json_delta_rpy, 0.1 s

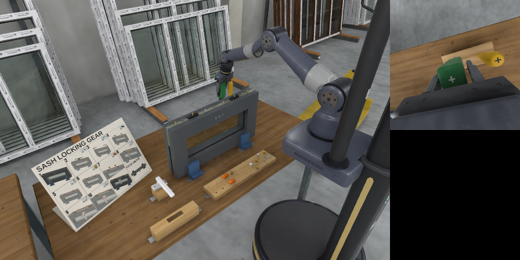R 754 -20 916, 25 1 -97, 4 -100 0, 56. Base. Camera -336 953 1629, 67 -47 -57, -60 -80 -6

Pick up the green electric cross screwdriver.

{"arm": {"position": {"x": 0.8, "y": -0.3, "z": -2.2}}}
